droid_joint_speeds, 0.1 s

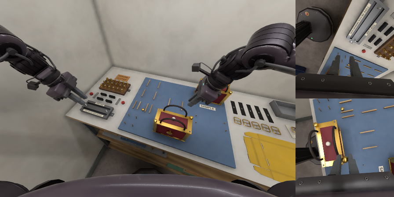R joints 131 65 -115 123 -72 25 -94, 419 -197 218, 9 30 -95, 92 -40 -4, 16. L joints 140 72 -128 109 -80 32 43, 435 302 216, 3 -34 -94, 100 9 0, 24. Torso joints 740. Base. Head 0 50. Camera 132 0 587, 64 0 -77, 0 -100 0

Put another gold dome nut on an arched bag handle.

[0.19, 0.53, -0.14, 0.41, 0.01, 0.41, -1.22, 1.00, -0.02, 0.01, -0.01, 0.01, 0.02, -0.02, 0.01, 0.79, 0.010, 0.000, 0.000, 0.00, 0.00, 0.00]
